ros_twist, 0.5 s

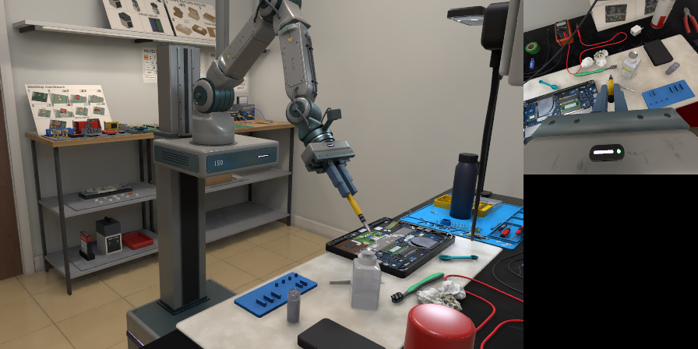R 688 -123 183, 72 -15 -68, -22 -97 -2, 10. Base. Camera 1150 -848 409, -69 69 -23, 70 71 2

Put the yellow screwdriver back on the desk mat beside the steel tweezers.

twist: {linear: {x: -0.079, y: 0.031, z: 0.026}, angular: {x: -0.05, y: -0.25, z: 0.20}}
gripper: {position: 0.000}
cmd_vel: {linear: {x: 0.000, y: 0.000}, angular: {z: 0.000}}
